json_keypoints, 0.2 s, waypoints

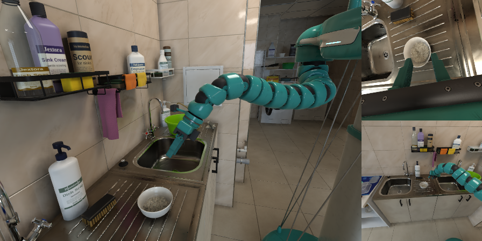R 683 340 191, 50 25 -83, -1 -96 -29, 38. Camera 502 852 482, 26 -92 -31, -96 -26 -4
{"arm": {"points": [622.8, 310.5, 290.7, 682.9, 368.1, 199.5, 682.4, 312.5, 182.6]}}

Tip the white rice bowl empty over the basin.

{"arm": {"points": [622.9, 310.5, 267.4, 682.9, 368.1, 176.2, 682.5, 312.5, 159.2]}}
